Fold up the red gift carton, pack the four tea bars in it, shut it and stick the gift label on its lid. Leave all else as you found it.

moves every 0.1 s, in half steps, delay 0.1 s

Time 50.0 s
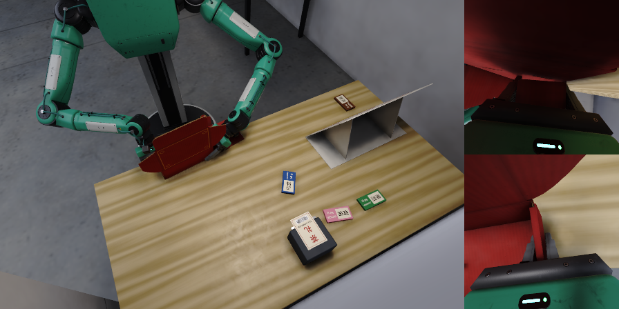C556 R415744392524589461413502450013e312698435 L457745416424553462545502411080e536692518

R499540503
R499542503489502496500
hold
hold
hold
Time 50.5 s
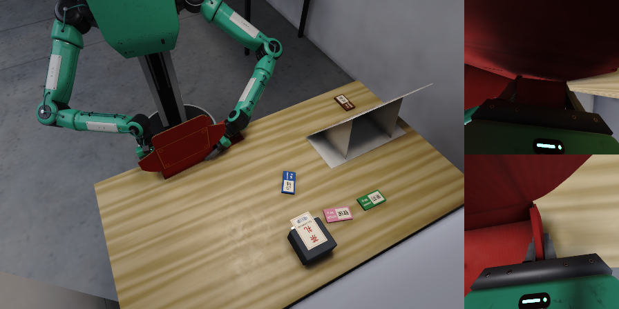C556 R415744392523589460413500450010e312698434 L457745416424553463545502411079e536692518

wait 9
R499542503491500495497
hold
hold
R502542504490500494500
hold
hold
R502520504495500498495
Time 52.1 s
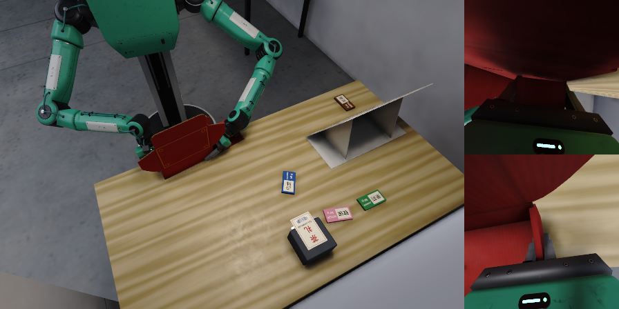C556 R415744392523589460413500451009e312698434 L457745416424553463545502411079e536692518

R502504504501500502500 L503518501
R501498502509500505500 L513500505
R501496502518500509500 L529480510
R499496503516500510500 L554458525
L568444538496500497496
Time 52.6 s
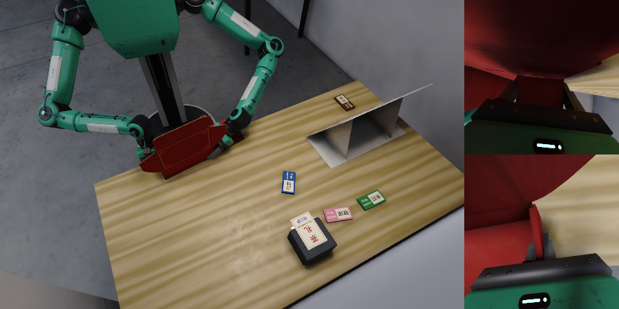C556 R415743392519593468413500451009e314697433 L461742417425554463545501411079e538691520

L564450558499498498500
R494506501 L551460573501498497500
L538470588500496496500
L527478596501494497500e531444583
Re503494496 L508486598501496497500e525444575
